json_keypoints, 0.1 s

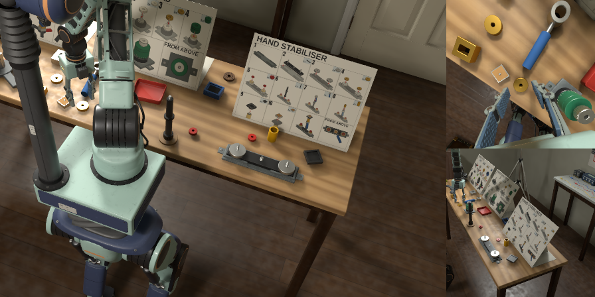R 366 311 54, 0 0 -100, 79 -61 0, 58. Base. Camera -749 -426 1425, 62 13 -77, 32 -94 11
{"arm": {"points": [366.5, 310.3, 174.5, 335.1, 334.5, 54.7, 397.2, 287.0, 54.3]}, "base": [0.0, 0.0, 0.000]}

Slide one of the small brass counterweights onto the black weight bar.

{"arm": {"points": [366.5, 310.3, 165.5, 335.1, 334.5, 45.7, 397.2, 287.0, 45.3]}, "base": [0.0, 0.2, 0.000]}
